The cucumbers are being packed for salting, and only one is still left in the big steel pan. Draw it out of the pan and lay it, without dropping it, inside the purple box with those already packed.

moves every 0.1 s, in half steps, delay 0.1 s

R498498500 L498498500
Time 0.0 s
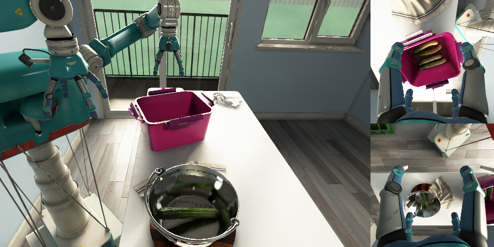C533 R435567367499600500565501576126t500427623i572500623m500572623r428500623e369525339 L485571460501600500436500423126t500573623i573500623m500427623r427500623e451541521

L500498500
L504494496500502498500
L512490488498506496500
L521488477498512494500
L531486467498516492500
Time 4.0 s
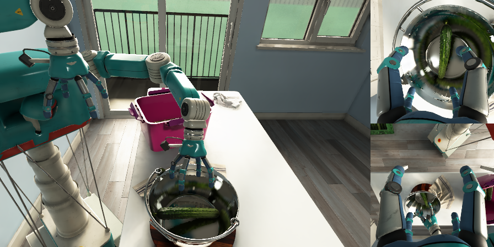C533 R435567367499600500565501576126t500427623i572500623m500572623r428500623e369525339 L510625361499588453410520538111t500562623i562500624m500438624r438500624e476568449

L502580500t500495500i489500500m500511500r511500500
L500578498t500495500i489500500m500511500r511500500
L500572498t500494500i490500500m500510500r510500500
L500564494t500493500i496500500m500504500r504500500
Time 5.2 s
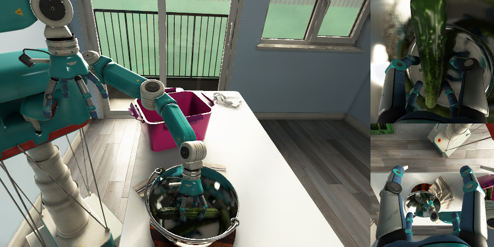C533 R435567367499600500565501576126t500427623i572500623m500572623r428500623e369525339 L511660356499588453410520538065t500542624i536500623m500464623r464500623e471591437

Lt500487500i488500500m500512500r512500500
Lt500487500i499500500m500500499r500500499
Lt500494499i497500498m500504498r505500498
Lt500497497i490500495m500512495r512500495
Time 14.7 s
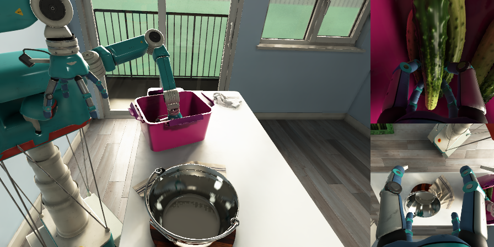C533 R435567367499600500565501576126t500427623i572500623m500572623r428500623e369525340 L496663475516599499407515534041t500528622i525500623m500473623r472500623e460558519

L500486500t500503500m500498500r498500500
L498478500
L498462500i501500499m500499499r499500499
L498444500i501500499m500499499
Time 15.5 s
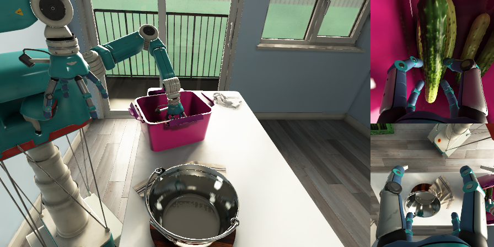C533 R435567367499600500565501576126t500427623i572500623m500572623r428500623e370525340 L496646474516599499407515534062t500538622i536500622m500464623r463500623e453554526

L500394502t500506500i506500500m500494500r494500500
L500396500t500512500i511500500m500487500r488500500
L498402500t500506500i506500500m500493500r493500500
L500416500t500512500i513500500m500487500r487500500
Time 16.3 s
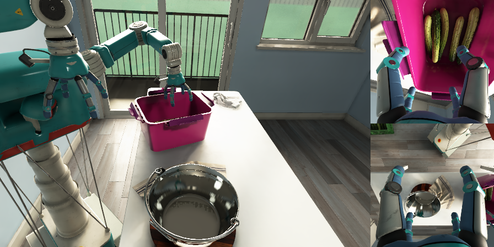C533 R435567367499600500565501576126t500427623i572500623m500572623r428500623e370525340 L496611475516599499407515533122t500569623i566500623m500433623r433500624e443551532

hold
Lm500499500
hold
L498500502
hold
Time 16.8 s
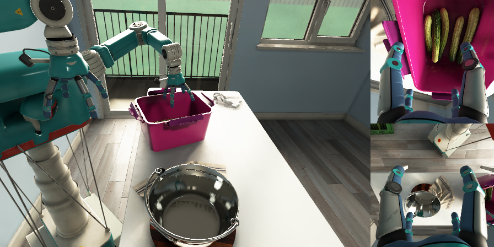C533 R435567367499600500565501576126t500427623i572500623m500572623r428500623e370525339 L496611474516599499407515533126t500573623i573500623m500427623r427500623e443551532

hold
hold
hold
hold
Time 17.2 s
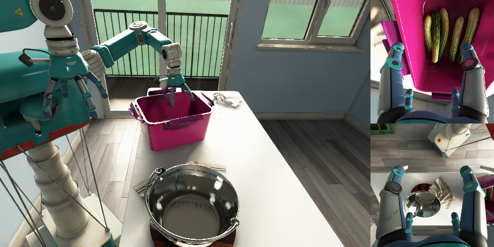C533 R435567367499600500565501576126t500427623i572500623m500572623r428500623e370525339 L496611475516599499407515533126t500573623i573500623m500427623r427500623e443551532

hold
hold
hold
hold
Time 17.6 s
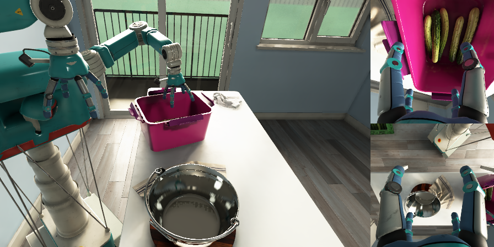C533 R435567367499600500565501576126t500427623i572500623m500572623r428500623e370525339 L496611475516599499407515533126t500573623i573500623m500427623r427500623e443551532

done
